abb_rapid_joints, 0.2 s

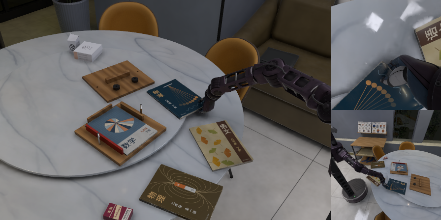R joints 25 82 -64 55 82 -36 -135, 307 -724 15, 39 -80 -46, -26 38 -89, 13, tips 13 35 104, 17 63 105, 3 59 106, -11 59 102, -23 65 92. Torso joints 658. Base. Camera 743 506 1020, -16 -76 -63, -98 20 2
MoveAbsJ [25.3,82.1,-63.7,55.0,82.3,-35.8,-135.2], vmax, fine, tool0;
g_MoveTo 12.9;
Set_thumb [12.8,35.3,104.4];
Set_index [17.1,62.7,105.3];
Set_middle [3.3,58.9,105.6];
Set_ring [-10.8,58.7,102.2];
Set_little [-23.0,65.0,91.9];
Set_torso [657.8];
Set_base [0.0,0.0,0.0];

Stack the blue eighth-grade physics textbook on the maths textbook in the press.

MoveAbsJ [25.2,82.2,-63.7,55.2,82.3,-35.8,-135.1], vmax, fine, tool0;
g_MoveTo 0.0;
Set_thumb [14.8,54.3,94.3];
Set_index [17.1,50.1,102.3];
Set_middle [3.3,51.8,103.1];
Set_ring [-10.3,55.7,101.2];
